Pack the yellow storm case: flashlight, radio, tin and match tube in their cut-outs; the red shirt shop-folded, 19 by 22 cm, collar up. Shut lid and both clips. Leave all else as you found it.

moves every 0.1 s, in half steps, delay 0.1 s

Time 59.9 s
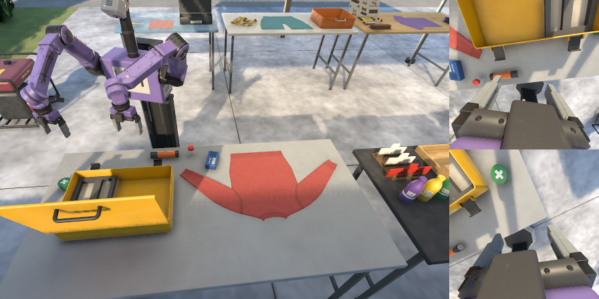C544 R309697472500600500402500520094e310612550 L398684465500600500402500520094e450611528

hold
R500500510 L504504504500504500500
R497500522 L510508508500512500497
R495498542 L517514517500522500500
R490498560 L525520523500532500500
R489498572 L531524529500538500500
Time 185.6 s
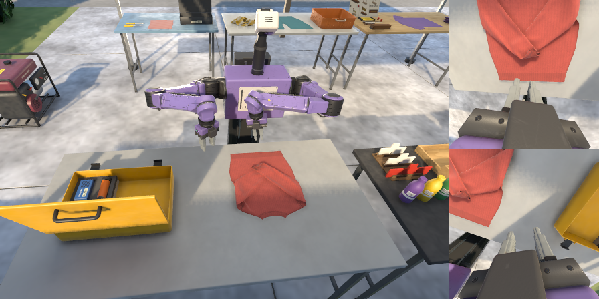C544 R487692450501600500425501434040e424661501 L550704482519598495402519511020e622651480

L509448514505468526500
L508454512503472524500
L506462510503478520500
L504476506
hold
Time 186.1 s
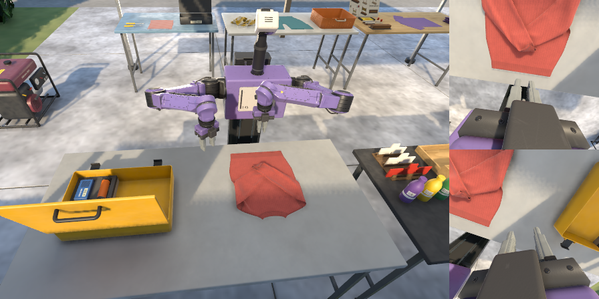C544 R487692450501600500425501434040e424661501 L551694484501600499400501491016e633649483

hold
hold
hold
R514508491500506500500 L490512500e486512492
R529520481502512500500 L476522497500498498505e473516485
R547534468502522498500 L460538497e455522478
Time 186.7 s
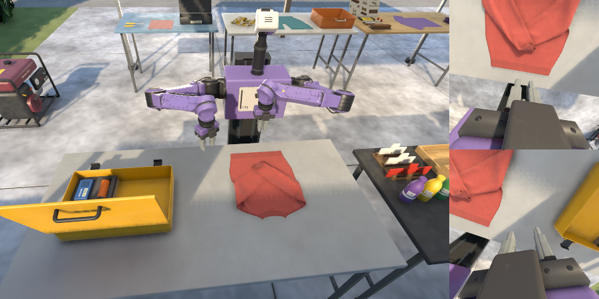C544 R487692450501600500424501435040e424661500 L551693485500600500401500490016e634649484

R560544456502528498500 L448548492500500496504e443524476
R568550452502532496500 L442556494500500496500e437528476
R574552451500534496500 L438558494500500496504e433532478
R574552451500534496500 L438558494500500496500
R574552449500534496500 L438558494500500498504
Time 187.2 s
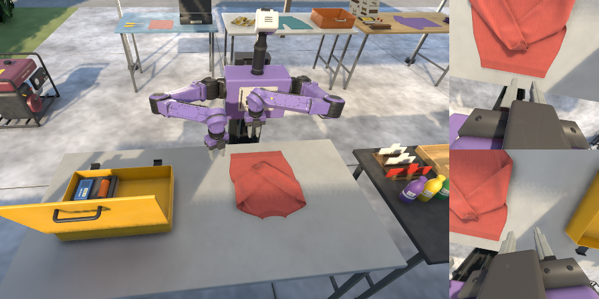C544 R498699443502600502414503448040e432663490 L542702484503600500401503489029e622654479

R574552449500534496500 L438558494500500498500
R574552449500536494500e558522452 L438558494500500498503e434534492
R574552451500536494500e562524454 L438558494500500496500e434540494
R572550451500534494500e557524460 L440556494
R562544456500530496500e553520466 L448550494500500498500
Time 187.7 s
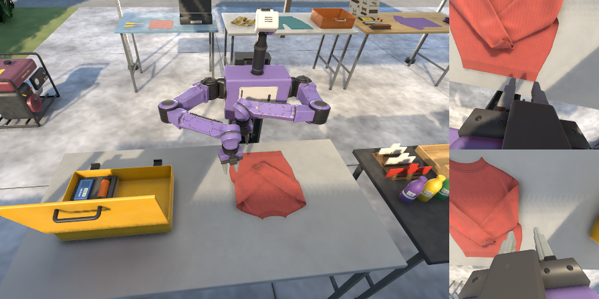C544 R515711431505600502404506474040e444666479 L528716482507600501401507489036e608661477

R549536466500524498500 L458540497500500498500
R533520479 L474524499
R516510491 L486510499498500500503
R504502498498502498500 L496502500
R500500500
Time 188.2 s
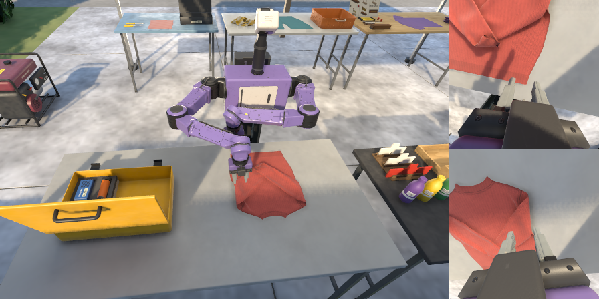C544 R524718424507600502401507489040e453668473 L520723481509600501401509489039e599665477

hold
hold
hold
hold
R500512498 L500510500
R500524494 L498520498
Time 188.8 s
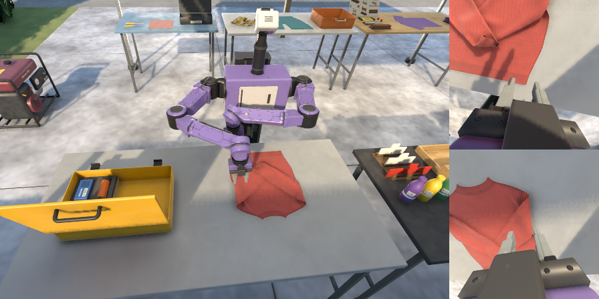C544 R524718424508600501401508489040e453669474 L519723481508600501401508489039e599665477

R500542490 L498536496
R499554486e504510498 L498544494e498534500
R499562486e508534498 L496552492e498540498
R499564486e508542498 L496554492e494544502
R499564486 L496554492
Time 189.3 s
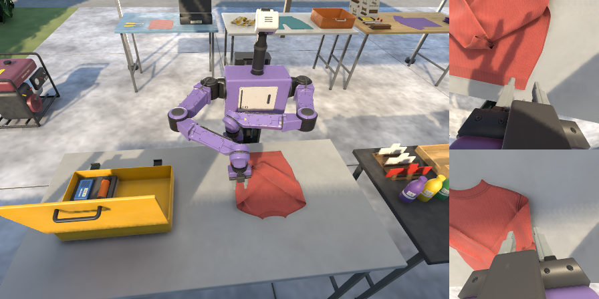C544 R524727422508600501401508489040e454671473 L519730480508600501401508489039e598670477

R499564486 L496554492
R500564488 L498554494
R500562492 L498552496e498536504
R500554494 L500546498
R500544498 L500536500
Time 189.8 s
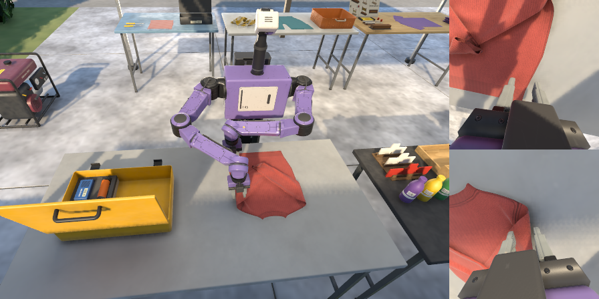C544 R524742419508600501401508489040e456679473 L518743479508600501401508489039e597677477

R500526500 L500522500
L500510500
hold
R500500500
hold
hold
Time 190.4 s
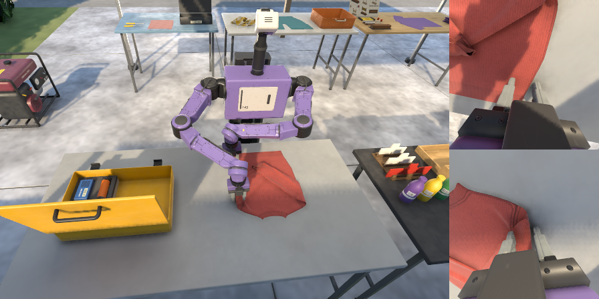C544 R524746419508600501401508489040e457682473 L518747479508600501401508489039e597681478

R500502500 L500500500
R500504500 L500502500
R500506500 L500506500
R502508500
R502508500 L502508502
R502508500 L502506502
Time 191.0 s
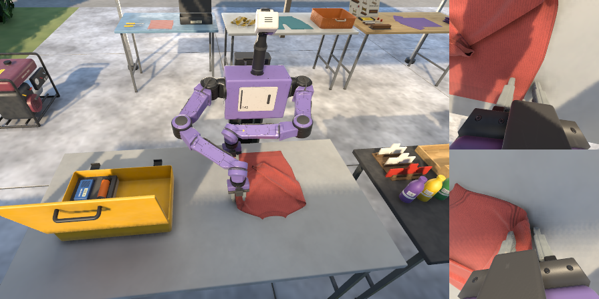C544 R524747419508600501401508489040e457682473 L518748478508600500401508489039e597681478

R500508500 L502508500
R500508500
R502508500500500500494 L502506500502500500495
R502506500 L504506500
R504506500500500502491 L506506500500500498491
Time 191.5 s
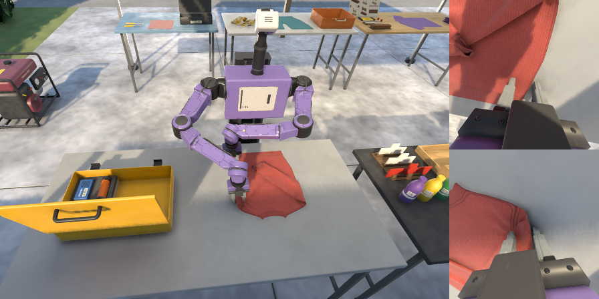C544 R524748419508600501401508489038e457682473 L518748479507600500401507489037e597681478

R504506500 L508506500
R504506500500500502493 L510504500500500498493
R506506500
R504506500500500500495 L510504500502502498496
R506506500 L510506500
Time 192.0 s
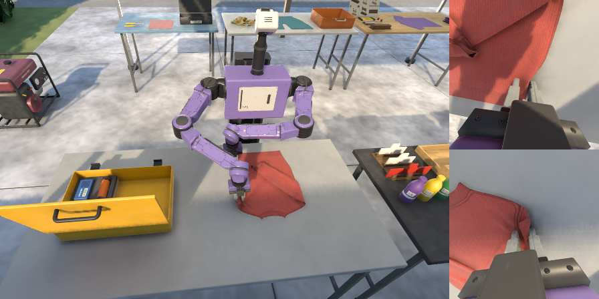C544 R525747419508600501401508489018e458682473 L519748479507600501401507489018e598681478

R504508500502500500496 L508504500500500498495
R506506500 L508506500
R504506500500500502495 L508506500500500500496
R506506500 L508504500
R504508500500500500497 L508506500500500500497
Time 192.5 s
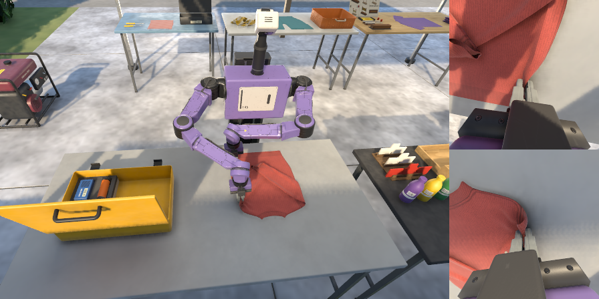C544 R526747419508600501401508489008e459682472 L521748479508600501401508489009e599681478

R506506500
R506506500 L508504498
R506506500 L508504498
R506508500 L508506498
R504506500500500502490
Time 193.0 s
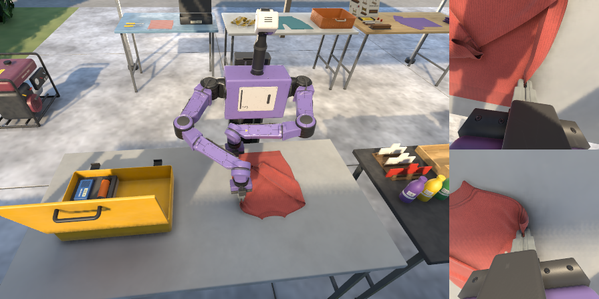C544 R527747420508600501401508489004e459682472 L522748479508600501401508489005e600680477

hold
L502504500
R500508500
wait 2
R504498500500502500500 L504496500500500502500
R506490500500502502500 L508486500502500504500
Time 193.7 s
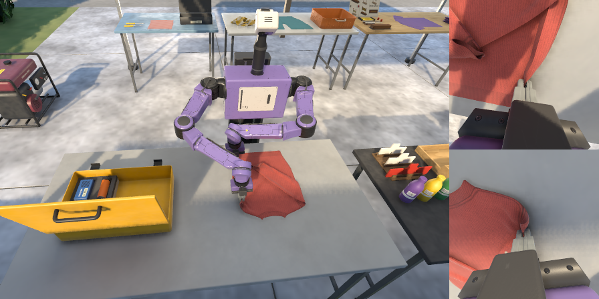C544 R528747420507600501401507489004e460682472 L522748479508600500401508489005e601680477

R510482500500502506500 L510478500502500508500
R510476500500502508500 L510474502500500508500
R510472500498500510500 L510474504500500508500
R512474500498500510500 L510474504498500510500
R512474498498500510500 L512476502500500512500e538500499
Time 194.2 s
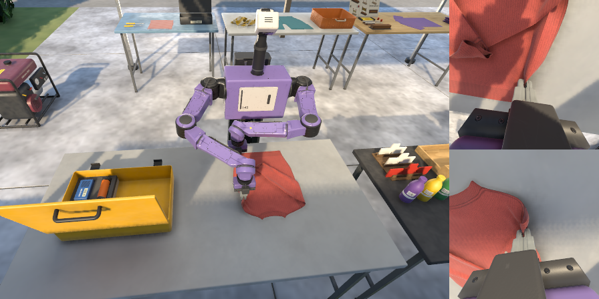C544 R530743420503600500401503490004e462679470 L524743479503600501401503489005e605678477

R514478499500500512500 L514478502500500512500e540508501
R518478501499500514500 L518480503499500514500e542510503
R518480503499500516500e536486489 L518480503498500514500
R520480501497500516500 L520482505497500516500
R520482501497500516500 L520482505497500516500
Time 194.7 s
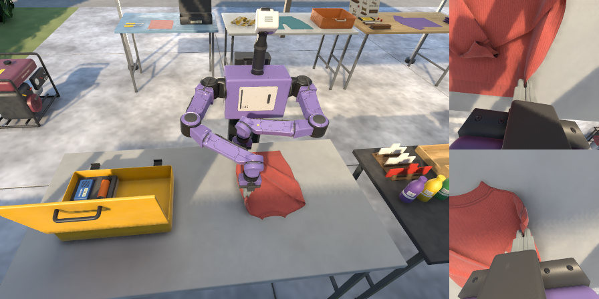C544 R533739420493600500401493490004e468675468 L527739480493600499401493489005e614679477

R520482501497500518500 L520482503499500518500
R522484503497500518500 L522484503499500518500
R524484503497500518500 L522486503499500518500
R524488503497500518500 L524488505497500518500
R524490503497500520500 L524492505497500520500
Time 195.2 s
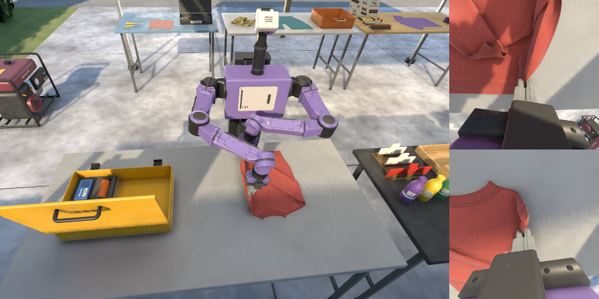C544 R537735420481598498402481490004e477671466 L532735481480598498403480489005e625680479

R524492503499500520500 L526494503497500520500e563528526
R526494503497500522500 L526496503499500522500e563534532
R526496503497500522500 L526500503499500522500e565536536
R526500503497500524500 L526504503497500522500e567538542
R526506503497500524500 L526510503497500524500e564538548
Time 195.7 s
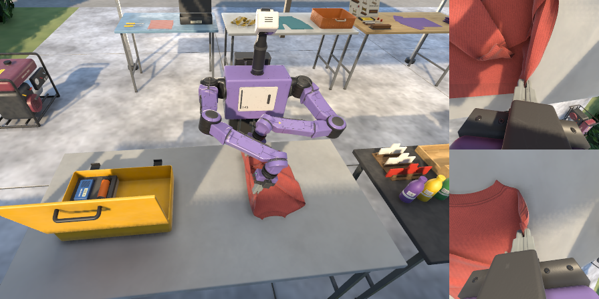C544 R542734420468595497406468490004e489668466 L537734481467594497406467490004e639686485

R524510503497500526500 L522514503497500524500
R522516503497500526500 L520518503497500526500
R514518502497500526500 L512520502497500526500
R506520500497500526500 L504520502497500526500
R498522500495500526500 L496522500497500524500
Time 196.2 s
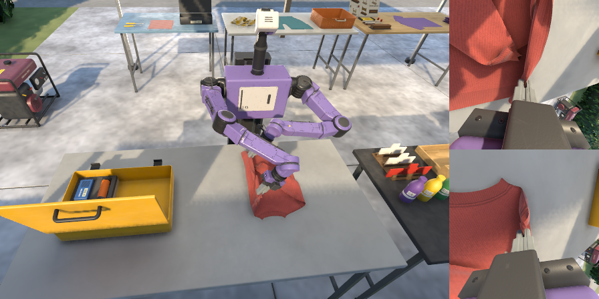C544 R547736421450586495414450491004e505670468 L541738482449586495415449491004e651693495

R492522500495500524500 L492522500497500522500
R492516500497498518500 L492518500497500516500
hold
L498502500
R500500500500500500500
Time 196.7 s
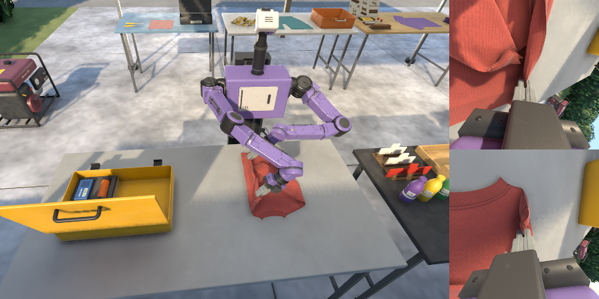C544 R546740421439579493422438492004e514674471 L540741482439579493422439492004e656699502

hold
hold
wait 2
R502502502 L500504500
R504506502500500502500 L498508500500500502500
R506508502 L498510500500500504500e502514510
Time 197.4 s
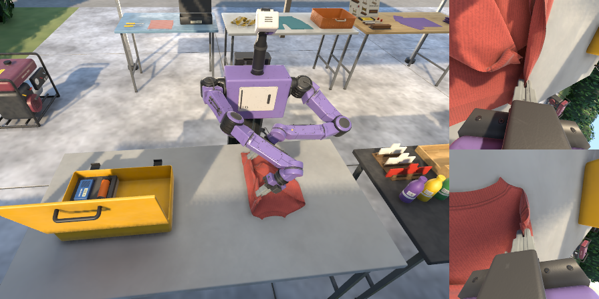C544 R546740421439579493421439492004e514674472 L540741482439579493422439492004e656699502

R506510500 L500510500
R506508500500500502500 L500510500500500504500
R506508500 L500510500500500504500
R504506500500500502500 L498508500
hold
